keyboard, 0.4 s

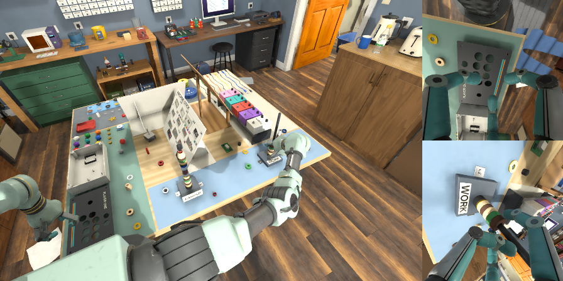R 282 753 704, -12 76 64, -14 -66 74, 42, tips 0 29 102, 27 14 148, -25 13 146. L -574 697 296, 0 100 -1, -42 -1 -91, 44, tips 0 30 133, 26 -15 133, -26 -15 132. Base. Camera 857, -4 70 71, 100 5 0

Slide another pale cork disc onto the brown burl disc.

R> z8 index 1 1 0 middle -3 2 0
